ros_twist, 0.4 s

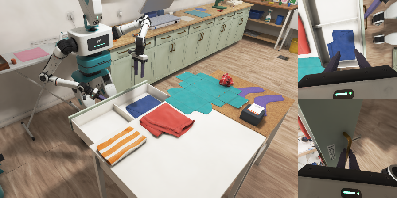R 351 -95 36, 66 51 -54, -64 1 -77, 12. L 502 104 294, 8 -10 -99, -100 3 -9, 59. Base. Camera 1533 -891 1099, -55 60 -59, 72 69 3

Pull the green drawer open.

right_twist: {linear: {x: -0.025, y: 0.000, z: 0.000}, angular: {x: 0.02, y: 0.00, z: 0.02}}
right_gripper: {position: 0.000}
left_twist: {linear: {x: 0.000, y: 0.000, z: 0.000}, angular: {x: 0.00, y: 0.00, z: 0.00}}
left_gripper: {position: 0.059}
cmd_vel: {linear: {x: 0.000, y: 0.000}, angular: {z: 0.000}}
